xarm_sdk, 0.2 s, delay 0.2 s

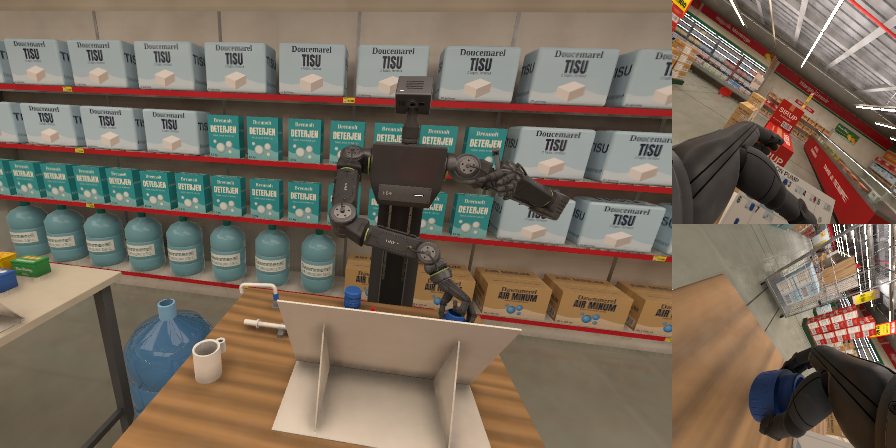R 505 165 62, 42 -7 -91, 16 99 0, 52, tips 12 6 105, 20 71 105, 5 71 105, -8 34 50, -18 33 45. L 473 184 450, 51 -84 -17, -86 -49 -13, 81, tips 13 10 103, 18 -89 104, 3 -89 105, -11 -90 102, -24 -88 86. Base. Camera 1315 -46 574, -94 -16 -30, -19 98 5
right.set_servo_cartesian([504.7, 165.5, 61.5, 179.9, 25.1, 170.8])
right.set_gripper_position(547)
right.move_thumb(12.5, 6.4, 104.6)
right.move_index(20.4, 71.0, 105.4)
right.move_middle(5.2, 70.7, 105.2)
right.move_ring(-8.1, 33.9, 50.2)
right.move_little(-17.5, 32.8, 45.1)
left.set_servo_cartesian([473.2, 183.8, 450.4, -142.6, -77.7, -96.9])
left.set_gripper_position(850)
left.move_thumb(12.6, 10.3, 103.3)
left.move_index(17.8, -89.0, 104.3)
left.move_middle(3.3, -89.5, 105.3)
left.move_ring(-10.6, -90.1, 102.1)
left.move_little(-23.7, -87.9, 85.7)
base.move(0.0, 0.0, 0.0)

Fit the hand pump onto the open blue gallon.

right.set_servo_cartesian([504.6, 165.9, 133.6, 180.0, 25.0, 170.9])
right.set_gripper_position(389)
right.move_thumb(14.3, 30.2, 101.5)
right.move_index(19.1, 57.7, 104.4)
right.move_middle(5.1, 59.5, 103.3)
right.move_ring(-8.1, 34.4, 48.7)
right.move_little(-17.5, 33.8, 43.8)
left.set_servo_cartesian([473.0, 183.9, 450.4, -143.1, -77.7, -96.4])
base.move(-0.1, 0.0, 0.0)
